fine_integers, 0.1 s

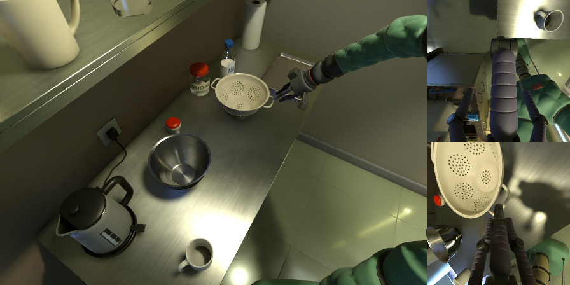R 231 -783 163, 52 -25 -82, -74 -61 -29, 24. L 568 36 395, 0 0 -100, 0 -100 0, 102. Camera 476 -74 822, 2 -58 -82, -100 -4 1
23149,-78276,16258,-26317,13838,-9346,2378,56796,3588,39455,-31395,-10,29,10200

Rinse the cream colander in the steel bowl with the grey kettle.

23464,-78417,15664,-26313,13836,-9345,2378,56822,3590,39443,-31406,-11,15,10200
